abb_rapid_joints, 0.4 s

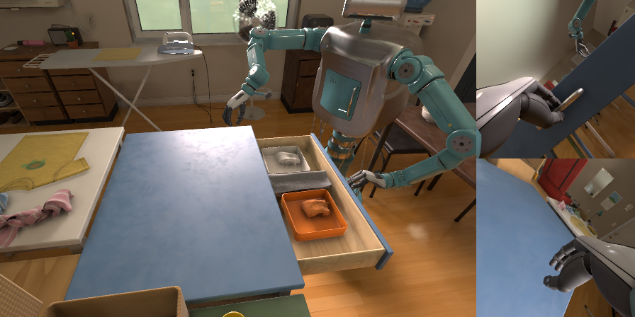R joints 101 29 -105 93 46 -63 82, 629 -117 214, 10 0 -99, 99 -2 10, 23, tips 15 28 124, 21 66 126, 4 66 126. L joints 17 66 -92 95 -107 -78 154, 317 302 37, 76 -30 -57, -54 21 -82, 0, tips 15 -40 124, 22 -54 126, 4 -53 125. Torso joints 252. Base. Camera 1082 727 785, -38 -68 -63, -87 48 1
T_ROB_R: MoveAbsJ [101.5,28.5,-105.0,92.8,46.5,-62.5,81.7], vmax, fine, tool0;
T_ROB_R: g_MoveTo 22.7;
T_ROB_R: Set_thumb [15.3,28.0,124.4];
T_ROB_R: Set_index [21.1,65.8,125.7];
T_ROB_R: Set_middle [3.9,65.6,125.6];
T_ROB_L: MoveAbsJ [16.6,66.3,-92.0,95.3,-106.8,-78.2,154.0], vmax, fine, tool0;
T_ROB_L: g_MoveTo 0.0;
T_ROB_L: Set_thumb [15.3,-39.7,123.7];
T_ROB_L: Set_index [21.6,-54.0,125.5];
T_ROB_L: Set_middle [4.3,-52.7,125.1];
Set_torso [251.7];
Set_base [0.0,0.0,0.0];

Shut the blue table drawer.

T_ROB_R: MoveAbsJ [101.5,28.6,-105.0,93.1,46.4,-62.6,81.8], vmax, fine, tool0;
T_ROB_R: g_MoveTo 22.5;
T_ROB_R: Set_thumb [15.2,27.5,124.6];
T_ROB_R: Set_index [21.2,66.3,125.7];
T_ROB_R: Set_middle [3.8,66.1,125.7];
T_ROB_L: MoveAbsJ [16.3,66.5,-92.1,95.4,-107.0,-78.6,154.1], vmax, fine, tool0;
T_ROB_L: Set_thumb [18.2,-64.2,111.9];
T_ROB_L: Set_index [19.3,-35.6,117.0];
T_ROB_L: Set_middle [4.9,-43.2,120.4];
Set_base [0.0,-0.2,0.0];
